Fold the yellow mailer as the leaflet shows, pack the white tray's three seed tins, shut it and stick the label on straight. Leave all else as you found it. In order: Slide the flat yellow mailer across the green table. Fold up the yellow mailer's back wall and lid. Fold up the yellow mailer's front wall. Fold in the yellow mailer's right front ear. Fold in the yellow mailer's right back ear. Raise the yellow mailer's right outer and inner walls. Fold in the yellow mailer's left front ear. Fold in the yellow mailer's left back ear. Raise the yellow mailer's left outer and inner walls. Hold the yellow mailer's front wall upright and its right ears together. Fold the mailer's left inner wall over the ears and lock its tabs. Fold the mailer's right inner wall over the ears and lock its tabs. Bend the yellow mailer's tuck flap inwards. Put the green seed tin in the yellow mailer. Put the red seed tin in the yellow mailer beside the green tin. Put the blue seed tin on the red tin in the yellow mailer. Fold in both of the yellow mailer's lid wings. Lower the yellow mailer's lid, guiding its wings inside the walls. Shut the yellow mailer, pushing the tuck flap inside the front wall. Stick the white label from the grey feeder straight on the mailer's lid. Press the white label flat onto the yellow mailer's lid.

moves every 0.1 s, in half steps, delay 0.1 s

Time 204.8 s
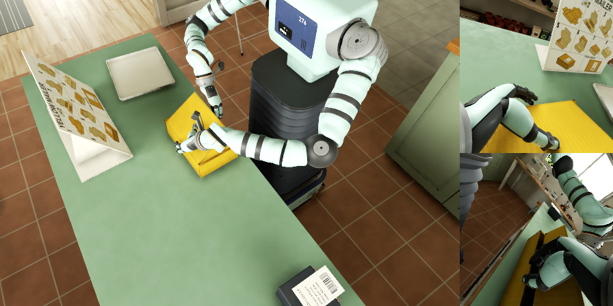C555 R484715441497600495540496409026t513520605i518558606m504559606e464689534 L459713415477549584570448549074t513505604i518418605m504419605e559674373

R503498503495502503500 L507506504493502511500t491498499
R505496503497502505500 L507506504493500511500e509506498
R509496506m499501500 L505504503491500510500
R511496507497500503500 L505504503491500510500t491498499
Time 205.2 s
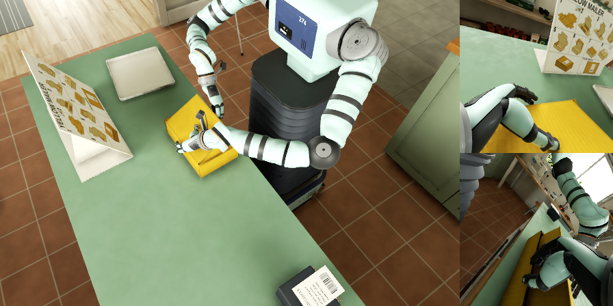C555 R485715442494600492540495409026t513520605i518558606m504560606e465690535 L460714416473551582573455552074t512505604i518418605m504419605e561675372

R512494509 L505506503491500510500
R513492515498502500500m500499500 L505506503493502511500
R507490522495502497500 L505506503493502511500t494497500
R499486529489504493500 L506504501491500510500
